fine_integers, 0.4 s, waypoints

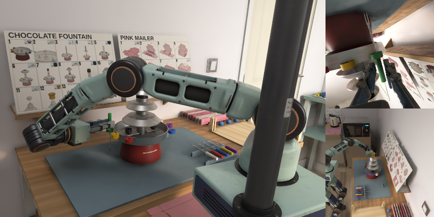R 559 267 994, 50 -86 -12, 86 50 0, 22. Base. Camera -390 497 1358, 86 -42 -29, -42 -90 5
55928,26731,99438,8669,15184,-7785,2167,0,0,0

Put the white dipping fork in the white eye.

54125,28936,99829,8871,15242,-7897,1665,0,-2,0
